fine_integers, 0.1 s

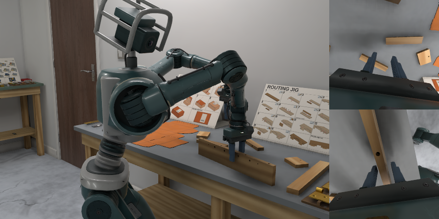R 432 22 52, 0 0 -100, -87 -48 0, 38. L 471 289 151, 0 0 -100, -48 88 0, 40. Base. Camera 55 -1322 542, 7 98 -21, 100 -7 -1
43191,2204,5242,27029,-15919,1,3784,47144,28886,15074,-7796,30377,53,4032,0,0,0

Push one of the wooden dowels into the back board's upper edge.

43190,2214,7079,27034,-15919,2,3784,47135,28886,15069,-7795,30374,49,4032,-27,8,1
